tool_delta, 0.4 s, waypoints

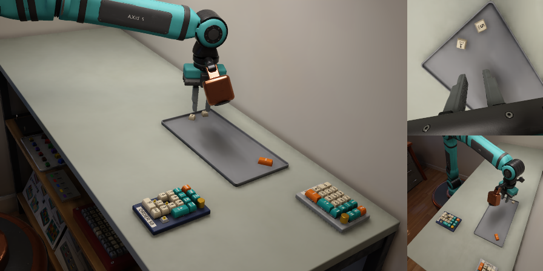R 42 588 1158, 0 100 -1, 99 1 16, 26. Camera 658, 4 51 86, 100 -8 0

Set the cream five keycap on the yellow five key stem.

R564526525499501477500
